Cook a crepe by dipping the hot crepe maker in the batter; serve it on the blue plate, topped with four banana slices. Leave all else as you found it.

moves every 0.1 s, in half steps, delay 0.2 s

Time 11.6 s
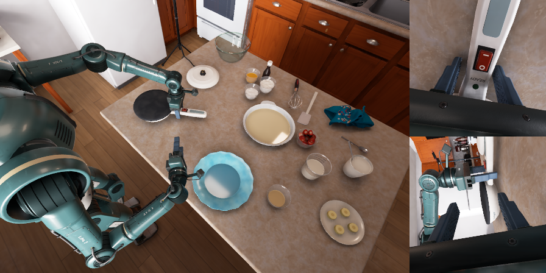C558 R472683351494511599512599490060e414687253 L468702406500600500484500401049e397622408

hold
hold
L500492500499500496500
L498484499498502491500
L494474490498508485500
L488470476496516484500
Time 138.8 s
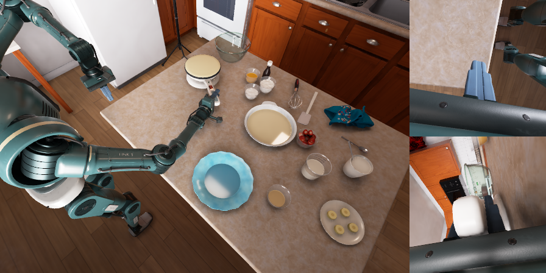C558 R516691431547502588499600498022e461658320 L399663394510599489426500433000e333591441

hold
hold
hold
hold
hold
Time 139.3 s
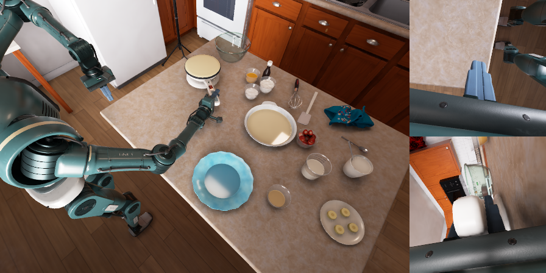C558 R516691431547502588499600498022e461658320 L399663394510599489426500433000e333591441

hold
hold
hold
hold
hold
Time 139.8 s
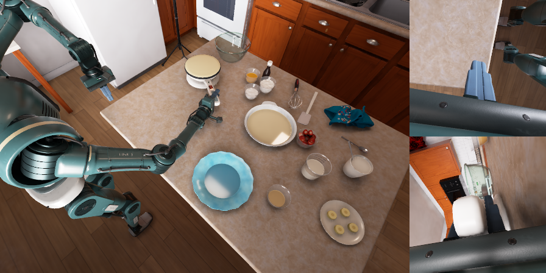C558 R516691431547502588499600498022e461658320 L399663394510599489426500433000e333591441

hold
hold
hold
hold
hold
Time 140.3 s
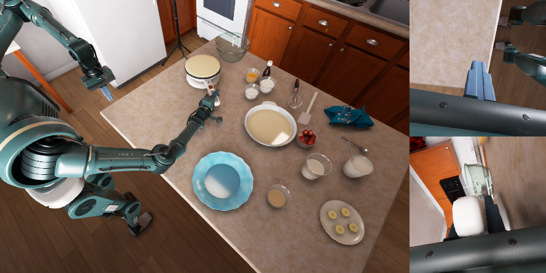C558 R516691431547502588499600498022e461658320 L399663394510599489426500433000e333591441

hold
hold
hold
hold
hold
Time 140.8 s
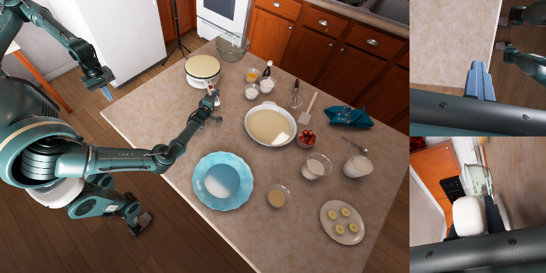C558 R516691431547502588499600498022e461658320 L399663394510599489426500433000e333591441

hold
hold
hold
hold
hold
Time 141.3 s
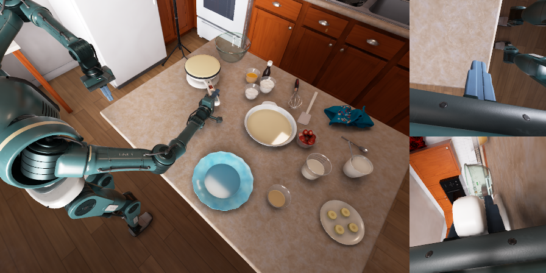C558 R516691431547502588499600498022e461658320 L399663394510599489426500433000e333591441

hold
hold
hold
hold
hold
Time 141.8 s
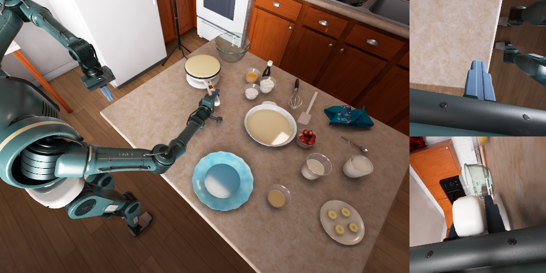C558 R516691431547502588499600498022e461658320 L399663394510599489426500433000e333591441

hold
hold
hold
hold
hold
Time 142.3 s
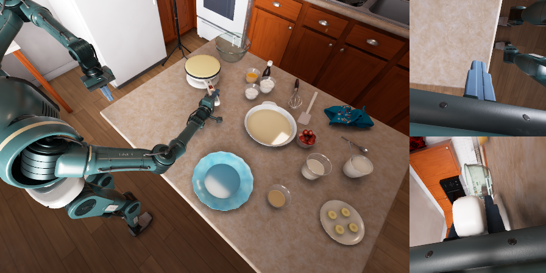C558 R516691431547502588499600498022e461658320 L399663394510599489426500433000e333591441

hold
hold
hold
hold
hold
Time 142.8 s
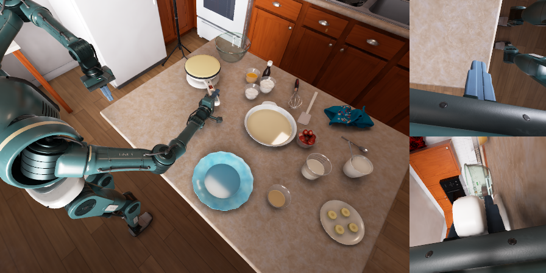C558 R516691431547502588499600498022e461658320 L399663394510599489426500433000e333591441

hold
hold
hold
hold
hold
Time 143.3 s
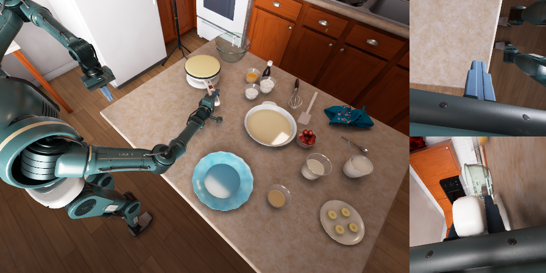C558 R516691431547502588499600498022e461658320 L399663394510599489426500433000e333591441

hold
hold
hold
hold
hold
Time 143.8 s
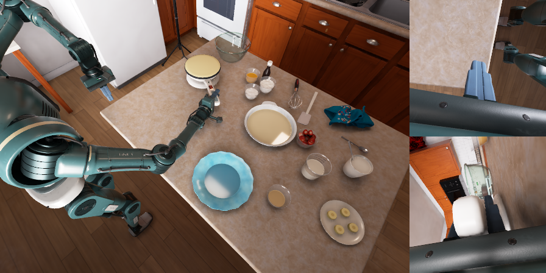C558 R516691431547502588499600498022e461658320 L399663394510599489426500433000e333591441

hold
hold
hold
hold
hold
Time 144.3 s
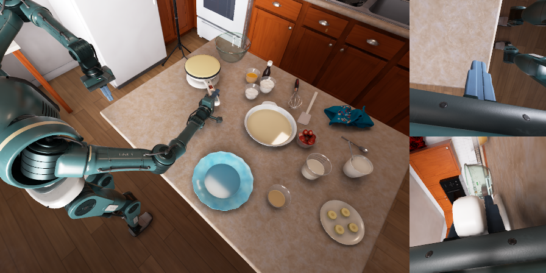C558 R516691431547502588499600498022e461658320 L399663394510599489426500433000e333591441

hold
hold
hold
hold
hold
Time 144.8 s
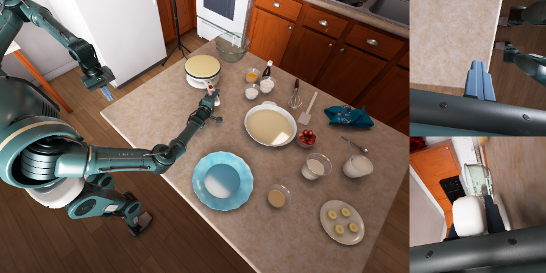C558 R516691431547502588499600498022e461658320 L399663394510599489426500433000e333591441

hold
hold
hold
hold
hold
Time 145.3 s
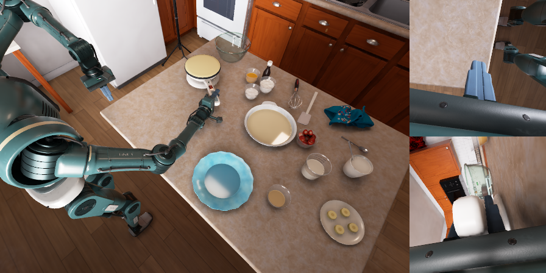C558 R516691431547502588499600498022e461658320 L399663394510599489426500433000e333591441

hold
hold
hold
hold
hold
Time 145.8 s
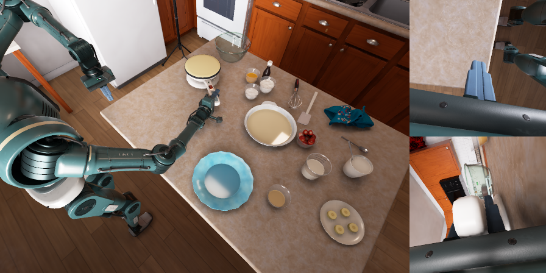C558 R516691431547502588499600498022e461658320 L399663394510599489426500433000e333591441

hold
hold
hold
hold
hold
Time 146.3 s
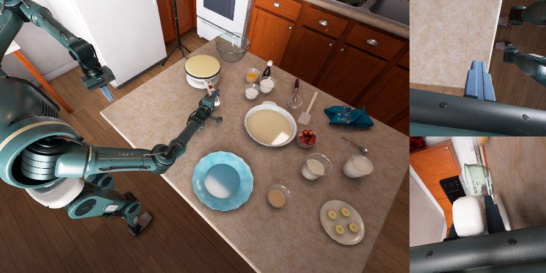C558 R516691431547502588499600498022e461658320 L399663394510599489426500433000e333591441

hold
hold
hold
hold
hold
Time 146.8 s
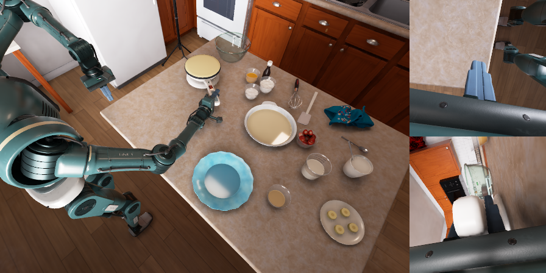C558 R516691431547502588499600498022e461658320 L399663394510599489426500433000e333591441

hold
hold
hold
hold
hold
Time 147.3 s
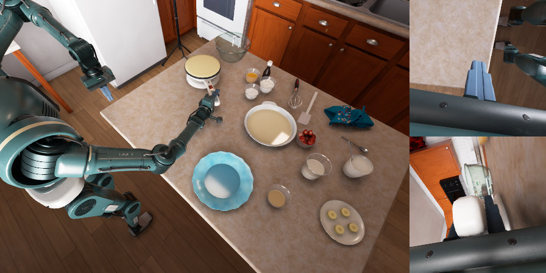C558 R516691431547502588499600498022e461658320 L399663394510599489426500433000e333591441

hold
hold
hold
hold
hold
